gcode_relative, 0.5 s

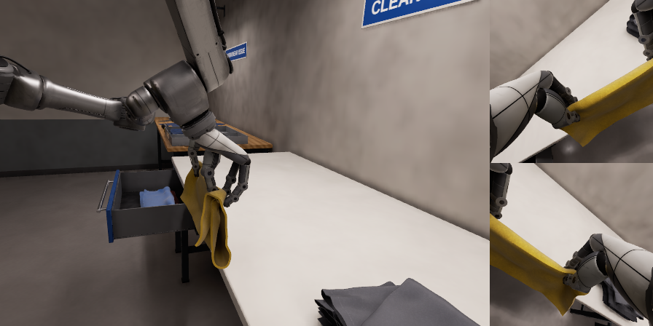R 591 -107 1007, -9 0 -100, 100 0 -9, 3, tips 16 35 134, 26 55 136, 4 54 136, -12 52 131. L 593 86 1008, -8 0 -100, -100 0 8, 4, tips 16 -34 135, 28 -54 135, 10 -56 138, -12 -53 132. Base. Camera 433 -665 1227, 33 91 -24, 94 -34 3

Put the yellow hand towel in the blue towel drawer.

T1 G91 G1 X-0.1 Y1.0 Z0.2 A0.0 B0.0 C0.0 S0.5
T2 G91 G1 X-0.1 Y1.0 Z0.0 A0.0 B0.0 C0.0 S0.4
M100 (base) -3.9 76.4 -0.1
